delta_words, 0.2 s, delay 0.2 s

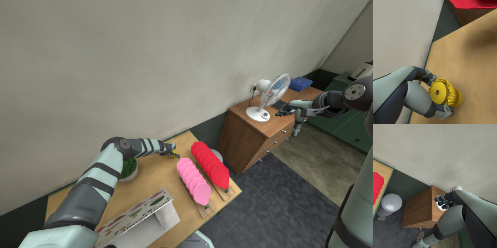R 345 303 305, 0 100 0, 3 0 100, 81, tips 13 -10 103, 18 89 104, 3 90 105, -11 90 102. L -97 763 479, 0 100 0, -18 0 -98, 48, tips 13 -4 105, 20 -65 105, 5 -64 105, -9 -34 55. Base. Camera 824, 0 71 71, 100 0 0

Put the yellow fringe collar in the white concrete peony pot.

R right 0 tipaway 0 L right 0 close 5t500495500i500503500m500502500r500500499 B500500500
